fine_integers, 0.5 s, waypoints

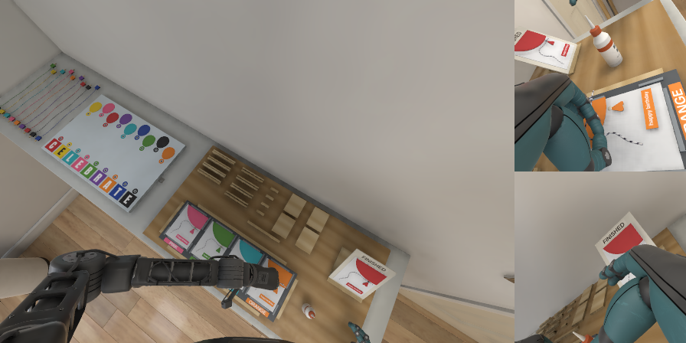R -24 -250 145, 63 76 -13, 77 -64 -1, 96, tips 16 -12 123, 24 106 124, 6 106 126, -10 40 66. L 127 -32 46, 0 -3 -100, 13 99 -3, 0, tips 18 -39 106, 20 -52 108, 6 -44 68, -10 -41 60. Base. Head 3 69. Camera 216 3 874, 36 2 -93, 4 -100 0
-2354,-25046,14467,-18296,-8432,-15895,9600,1555,-1242,12287,2374,10577,12429,640,10618,12554,-1005,4020,6561,12680,-3184,4567,-2027,-31315,421,0,1783,-3917,10633,1951,-5200,10768,605,-4380,6778,-969,-4134,5973,0,0,0,449,12015

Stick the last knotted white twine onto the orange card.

-2305,-25083,14483,-18301,-8427,-15904,9600,1548,-1247,12285,2407,10580,12418,632,10593,12542,-1011,4027,6529,11473,-2095,3378,-2050,-31305,399,0,1801,-4182,10505,1980,-4962,10642,604,-4387,6754,-972,-4180,5936,-11,-17,-2,429,12011
